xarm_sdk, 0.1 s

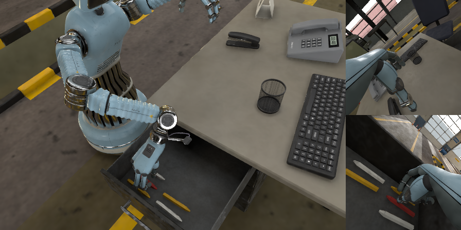R 706 -352 61, -1 8 -100, -3 -100 -8, 15, tips 16 73 126, 26 105 127, 7 105 127, -9 63 72, -20 61 62. L 584 131 427, 0 0 -100, -100 0 0, 108, tips 16 -23 126, 25 -155 127, 6 -155 127, -11 -156 122, -28 -156 103. Camera 1096 -603 943, -44 46 -77, 79 61 -8
right.set_servo_cartesian([705.5, -351.6, 61.0, -175.2, 0.5, -1.6])
right.set_gripper_position(120)
right.move_thumb(16.3, 73.0, 126.2)
right.move_index(25.5, 104.8, 127.2)
right.move_middle(6.9, 104.6, 127.0)
right.move_ring(-9.1, 62.8, 71.8)
right.move_little(-20.4, 60.7, 62.5)
left.set_servo_cartesian([584.4, 131.0, 427.4, -179.9, -0.1, -90.0])
left.set_gripper_position(850)
left.move_thumb(16.1, -22.9, 126.3)
left.move_index(24.8, -155.2, 127.3)
left.move_middle(6.5, -155.2, 127.3)
left.move_ring(-11.3, -155.9, 122.4)
left.move_little(-27.9, -155.8, 103.1)

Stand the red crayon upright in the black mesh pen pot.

right.set_servo_cartesian([705.0, -351.4, 50.5, -175.1, 0.4, -1.6])
right.set_gripper_position(121)
right.move_thumb(16.3, 72.9, 125.6)
right.move_index(25.5, 104.9, 127.2)
right.move_middle(6.9, 104.7, 127.0)
right.move_ring(-9.2, 62.8, 71.2)
right.move_little(-19.5, 60.8, 61.9)
left.set_servo_cartesian([584.2, 130.9, 427.3, -179.9, -0.1, -90.0])
